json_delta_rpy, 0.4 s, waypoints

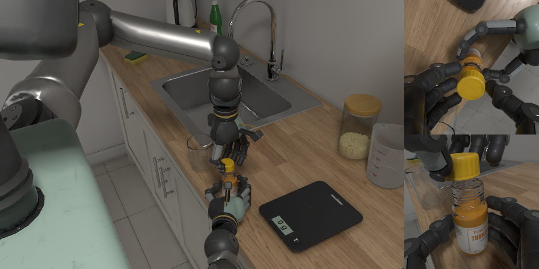R 485 382 49, 55 82 -15, 83 -56 0, 36, tips 0 -28 145, 23 26 147, 0 25 146, -23 25 147. L 486 389 130, 0 0 -100, -90 -43 0, 34, tips 0 26 145, 23 -21 146, 0 -26 147, -23 -19 146. Camera 123 -301 790, 32 74 -59, 90 -44 -7

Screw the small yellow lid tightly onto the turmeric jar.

{"right": {"position": {"x": 0.1, "y": -0.1, "z": -0.2}, "grip": 0.17, "thumb": {"thumb_x": 0.0, "thumb_y": 22.7, "thumb_z": -7.7}, "index": {"index_x": 0.0, "index_y": -11.9, "index_z": -3.0}, "middle": {"middle_x": 0.0, "middle_y": -12.8, "middle_z": -3.3}, "ring": {"ring_x": 0.0, "ring_y": -12.2, "ring_z": -3.2}}, "left": {"position": {"x": 3.7, "y": -3.8, "z": -4.1}, "grip": 0.15, "thumb": {"thumb_x": 0.0, "thumb_y": -5.6, "thumb_z": -1.6}, "index": {"index_x": 0.0, "index_y": 1.2, "index_z": 0.0}, "middle": {"middle_x": 0.0, "middle_y": 8.3, "middle_z": -1.9}, "ring": {"ring_x": 0.0, "ring_y": 0.2, "ring_z": 0.2}}}
